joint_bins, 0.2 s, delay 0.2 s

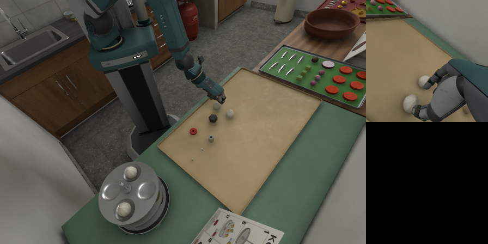R joints -50 45 123 -26 16, 364 399 66, -10 14 -99, 80 60 0, 24, tips 15 20 124, 15 74 125, 6 43 74. Torso joints 731. Camera 931 201 705, -61 3 -79, 23 96 -14

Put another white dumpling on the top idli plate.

128 130 127 127 128 79 128 123 128 128 133 128 128 128 128 128
